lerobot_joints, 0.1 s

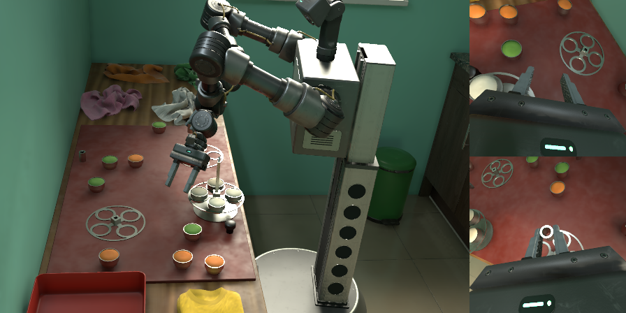R joints 108 11 -107 132 -60 -40 -12, 478 5 147, 56 43 -71, 61 -79 0, 22. L joints 120 5 -147 127 -75 -8 83, 482 340 112, 30 64 -71, 90 -43 0, 54. Torso joints 661. Base. Camera 321 1813 1083, 0 -87 -50, -100 -4 8
{"right_j1.pos": 108.1, "right_j2.pos": 11.0, "right_j3.pos": -107.4, "right_j4.pos": 131.6, "right_j5.pos": -60.0, "right_j6.pos": -40.0, "right_j7.pos": -11.8, "right_grip.pos": 20, "left_j1.pos": 120.3, "left_j2.pos": 5.1, "left_j3.pos": -146.7, "left_j4.pos": 126.8, "left_j5.pos": -75.2, "left_j6.pos": -7.8, "left_j7.pos": 83.0, "left_grip.pos": 49, "t1.pos": 660.9, "forward.pos": 0.0, "left.pos": 0.0, "turn_left.pos": 0.0}

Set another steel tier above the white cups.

{"right_j1.pos": 108.2, "right_j2.pos": 6.8, "right_j3.pos": -102.8, "right_j4.pos": 128.3, "right_j5.pos": -56.6, "right_j6.pos": -35.4, "right_j7.pos": -20.2, "right_grip.pos": 12, "left_j1.pos": 119.8, "left_j2.pos": 10.0, "left_j3.pos": -147.0, "left_j4.pos": 128.2, "left_j5.pos": -75.5, "left_j6.pos": -19.2, "left_j7.pos": 73.4, "left_grip.pos": 39, "t1.pos": 661.7, "forward.pos": 0.0, "left.pos": 0.0, "turn_left.pos": 0.0}
